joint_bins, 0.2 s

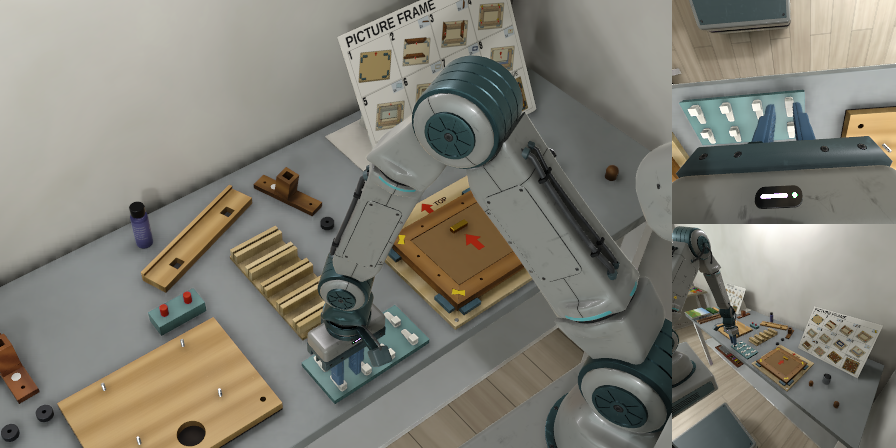R joints -20 37 7 127 -16 16 40, 408 173 48, 0 0 -100, -2 100 0, 23. Torso joints 516. Base. Camera -223 643 1224, 55 -40 -73, -58 -81 0

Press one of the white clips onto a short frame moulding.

124 133 126 125 128 126 130 52 128 128 128 128
